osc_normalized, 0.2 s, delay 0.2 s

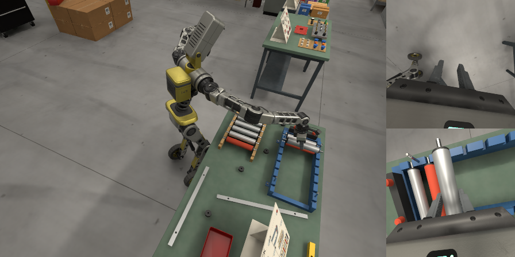R 433 -693 131, 21 -30 -93, -81 -59 0, 37. L 495 571 157, 1 0 -100, 100 -7 1, 34. Base. Camera -559 -1060 1155, 34 58 -74, 88 -48 2

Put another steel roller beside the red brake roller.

[-0.001, -0.004, -0.063, 0.000, 0.000, 0.000, 0.98, 0.000, 0.000, 0.000, 0.000, 0.000, 0.000, 0.39, 0.000, 0.000, 0.000]
